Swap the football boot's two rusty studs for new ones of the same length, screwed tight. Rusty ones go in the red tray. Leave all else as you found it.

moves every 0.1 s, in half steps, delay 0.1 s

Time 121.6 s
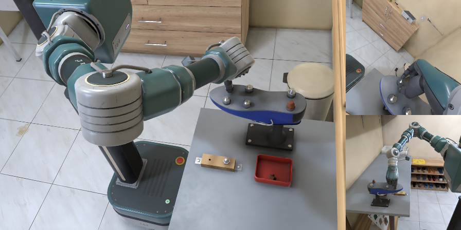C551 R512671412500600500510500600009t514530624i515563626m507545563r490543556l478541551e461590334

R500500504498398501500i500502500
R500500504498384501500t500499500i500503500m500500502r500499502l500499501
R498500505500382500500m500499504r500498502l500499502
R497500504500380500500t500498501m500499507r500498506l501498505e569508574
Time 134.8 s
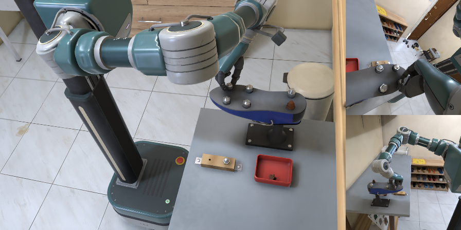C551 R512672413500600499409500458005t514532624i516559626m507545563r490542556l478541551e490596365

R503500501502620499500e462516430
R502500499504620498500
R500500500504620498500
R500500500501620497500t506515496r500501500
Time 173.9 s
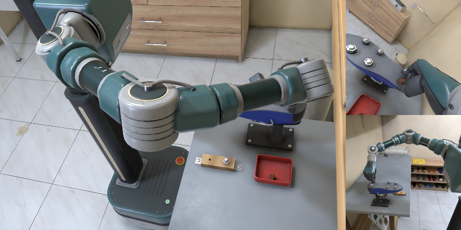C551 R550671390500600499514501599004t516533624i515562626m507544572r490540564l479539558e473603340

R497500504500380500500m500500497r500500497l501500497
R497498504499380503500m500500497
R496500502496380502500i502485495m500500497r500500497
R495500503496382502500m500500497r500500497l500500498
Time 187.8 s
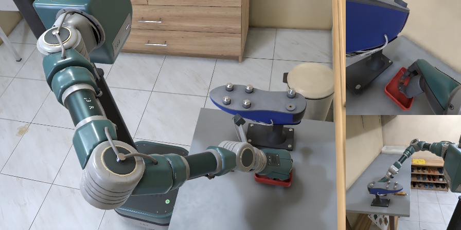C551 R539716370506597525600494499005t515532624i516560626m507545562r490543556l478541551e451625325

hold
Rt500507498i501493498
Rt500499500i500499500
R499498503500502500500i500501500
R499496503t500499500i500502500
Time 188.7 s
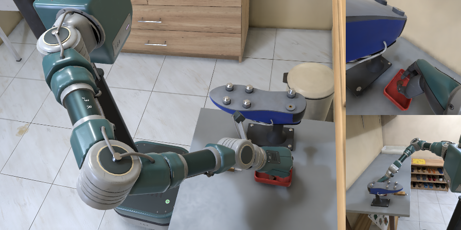C551 R539712370507597524600493499011t515528624i515563626m507545562r490543556l478541551e450623324

R458458516469494480500t500498500m500499508r500498507l501498506
R440466519462492475500i500501500m500500505r500500504
R435476519468490479500r500500504l500500503
R442484518480490488500m499500502r500500502l500500502e440534489
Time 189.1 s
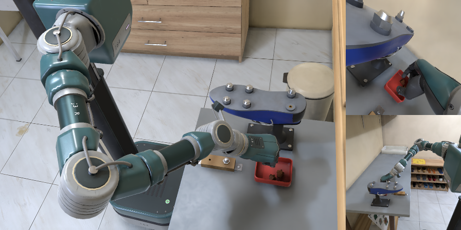C551 R530704372519598504598481506016t515525624i515568625m507544570r490541562l479539557e440625321

R447490515485490494500m499500502r500500502l500500502e433550493
R443494513488490499500r500500502e426556497
R431496512491488509500m500500502e441520496
R425500513496486522500m500500502r500499501e460488494
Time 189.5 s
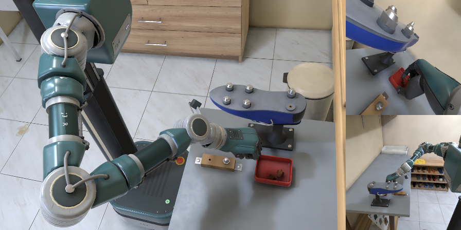C551 R519702374522597496597479515015t515525624i515568625m506543571r490541565l478540559e427634320

R437506514502488529500m500500502r500499501
R454514511504490528500m500500502
R470520507505492522500
R481520503503494514500
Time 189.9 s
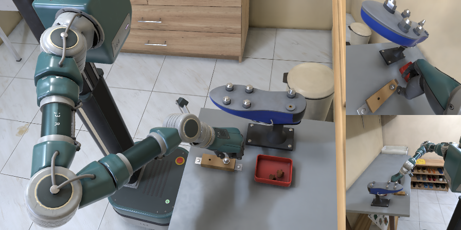C551 R507704376505600498597496522015t515525624i515568625m506543574r490540566l478540559e422631319

hold
R497504504501500502500
hold
hold
R499500503
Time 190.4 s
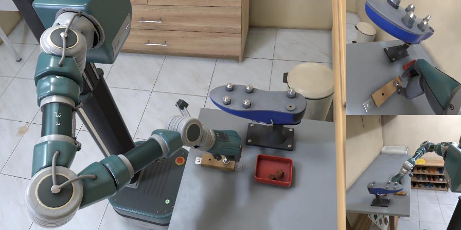C551 R506706377501600500597499524015t515525624i515568625m506543574r490540566l478540559e423631319

R496510502500498500500
R496520502499496503500
R496530502499496503500
R499532503
R498528501
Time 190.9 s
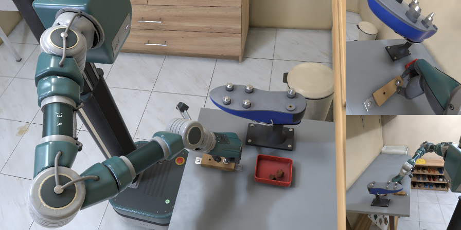C551 R505709377499600500597501526015t515525624i515568625m506543574r490540566l478540559e423632319

R498520501
hold
hold
hold
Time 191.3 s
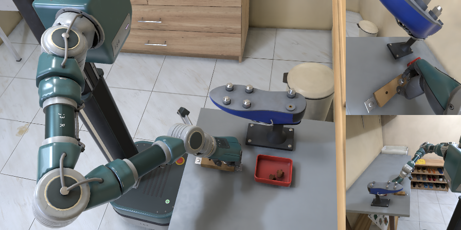C551 R505714376500600500597500526015t515525624i515568625m506543574r490540566l478540559e424634319

R499502503499500503500
R500500504498502505500
hold
hold
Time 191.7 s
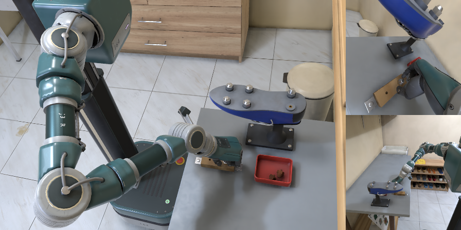C551 R505714377498600499597502525015t515525624i515568625m506543574r490540566l478540559e425634319

hold
Rt500503500i500498500
Rt500505500i500496500
hold
Rt500505500i501495500
Rt500504500i501495500
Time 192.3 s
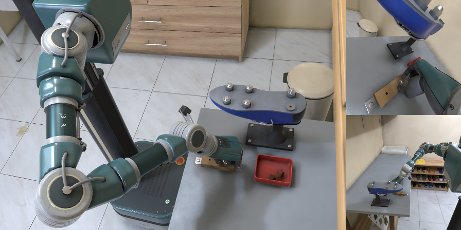C551 R506714377498600499597502525010t515529624i515566625m506543574r490540566l478540559e425634319

Rt500504500i501495500
Rt499500500i500494500
Ri500494500
Rt500504499i500496499
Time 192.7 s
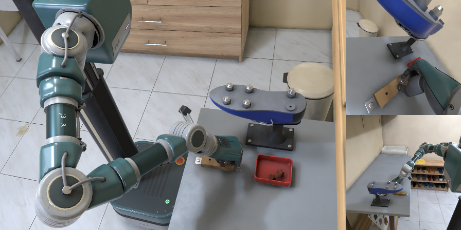C551 R506713377498600499597502525006t515532625i516563626m506543574r490540566l478540559e425634319

Rt501508498i501495498m500500497r500500497l501500498
Rt501509498
Rt501509498i501493498m500500497r500500497l501500497
Rm500500497r500500497
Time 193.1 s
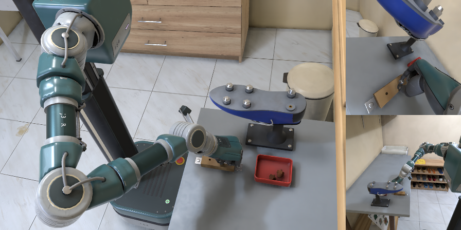C551 R506713377498600500597502525005t515533624i515561626m506543572r490540564l479540558e425634319

Rt501507498m500500497r500500497l500500498
Rm500500497l500501498
R498498501
R498496501m500500497r500501498l500501499
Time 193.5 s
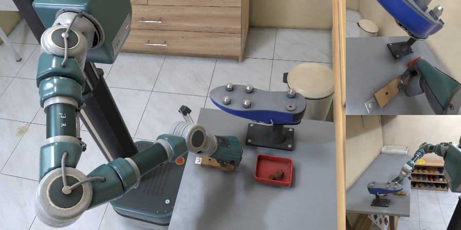C551 R506713377498600499597502525004t515533624i515561626m506544569r490540561l479540555e425634319

R499492503
R499486503
R499482503
R499480503
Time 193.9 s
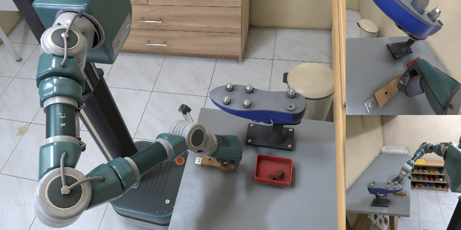C551 R505712377497600499597503525004t515533624i515561626m506544566r490541559l479541554e425634319

R499480503
R499480503
R499486503
hold
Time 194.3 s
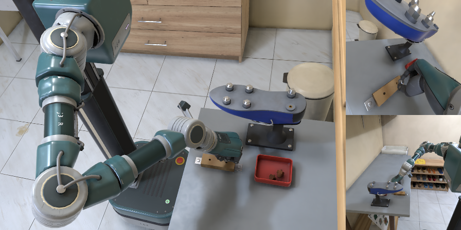C551 R505708377497600499597503525004t515533624i515561626m506544566r490541559l479541554e424632319

hold
hold
R502486504499496494500
R505470504497492486500
R509452504495486478500
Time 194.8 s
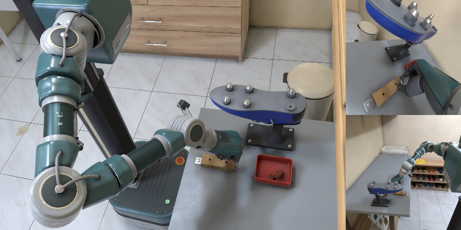C551 R506706377500600499596500527004t515533624i515561626m506544566r490541559l479541554e424632319

R514442504493480470500
R523430506488472461500
R532420508486466453500
R544412510483464452500
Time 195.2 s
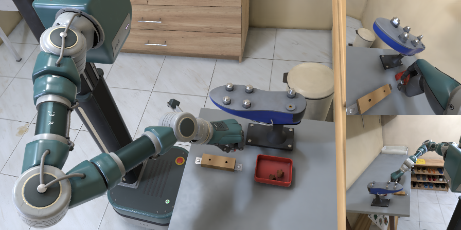C551 R511694377523597494589482542004t515533624i515561626m506544566r490541559l479541554e419629318

R555408513484468454500
R565410519490480460500
R571416523496492468500e534498500
R579422528509510486500e567500507
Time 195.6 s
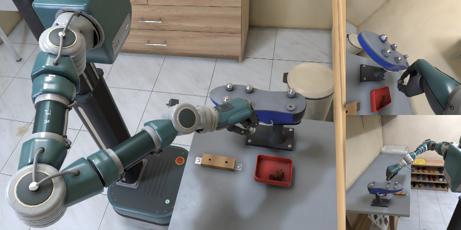C551 R523676379551586492571462559004t515533624i515561626m506544566r490541559l479541554e418627318

R586428533519526506500e592496510
R584444534528538530500
R574462533527544549500
R561478528522542561500
